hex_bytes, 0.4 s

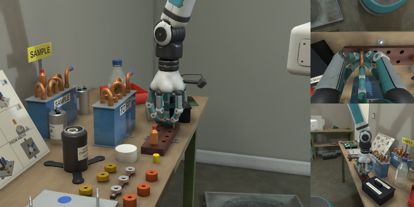R 40 369 1079, 0 100 0, -94 0 -35, 21, tips 0 -20 146, 16 -5 146, 7 8 147, -15 20 147, -12 -4 147. Base. Camera 414, 0 29 96, 100 -1 0

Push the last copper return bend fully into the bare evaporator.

8047FF7B1800800800F69800800800800800800800800800800800800800800800800800800
